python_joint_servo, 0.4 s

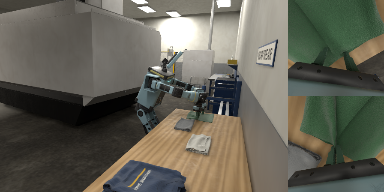R joints 105 28 -101 84 84 -75 -77, 539 -148 835, 0 -1 -100, 70 71 -1, 4. L joints 95 20 -87 76 73 -83 -88, 551 101 820, 0 1 -100, -58 82 1, 53. Torso joints 439. Base. Camera 756 -2111 1449, -39 90 -20, 92 40 2
right.servo_j([1.830, 0.485, -1.761, 1.472, 1.469, -1.314, -1.350])
right.gripper.move(0.004)
left.servo_j([1.650, 0.348, -1.517, 1.334, 1.281, -1.455, -1.531])
left.gripper.move(0.053)
torso.move(0.439)
base.move(0.000, 0.000, 0.000)

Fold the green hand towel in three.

right.servo_j([1.830, 0.485, -1.760, 1.471, 1.469, -1.314, -1.348])
right.gripper.move(0.000)
left.servo_j([1.650, 0.348, -1.517, 1.334, 1.281, -1.455, -1.535])
left.gripper.move(0.047)
